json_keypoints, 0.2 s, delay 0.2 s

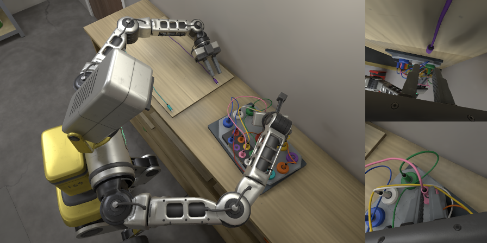R 621 -45 79, 30 56 -77, 88 -47 -1, 11. L 550 235 60, 10 -87 -48, 99 12 1, 24. Base. Camera 157 -435 928, 17 48 -86, 94 -35 -1
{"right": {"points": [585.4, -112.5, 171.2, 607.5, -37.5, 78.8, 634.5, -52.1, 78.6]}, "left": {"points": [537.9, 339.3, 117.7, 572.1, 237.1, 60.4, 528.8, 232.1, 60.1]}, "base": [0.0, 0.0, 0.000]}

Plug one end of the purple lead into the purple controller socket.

{"right": {"points": [585.8, -112.5, 169.3, 612.8, -40.1, 76.9, 630.4, -49.6, 76.8]}, "left": {"points": [537.1, 338.9, 108.7, 571.7, 236.9, 51.5, 528.4, 231.7, 51.2]}, "base": [0.1, 0.0, 0.000]}
